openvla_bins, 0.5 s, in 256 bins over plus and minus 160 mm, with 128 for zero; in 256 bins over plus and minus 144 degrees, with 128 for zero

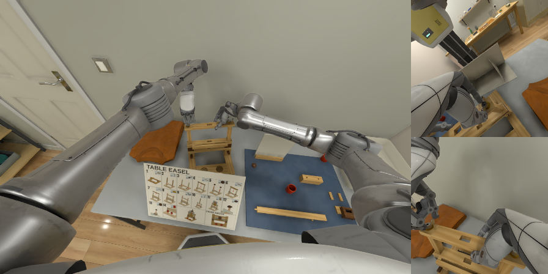R 54 -66 788, -51 68 53, -11 -66 74, 18, tips 15 26 134, 16 71 135, 7 49 68, -11 46 61. L -86 -79 756, 8 61 79, -6 -79 61, 10, tips 15 -32 134, 17 -69 136, 7 -47 80, -11 -43 71. Base. Camera 825, 0 -62 -79

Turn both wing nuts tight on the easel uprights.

128 128 128 128 128 128 8 127 123 129 127 133 129 128 128 128 128 128 128 127 127 125 130 122 123 27 128 129 128 128 128 128 128 128 128 128 128 128 128 128 128
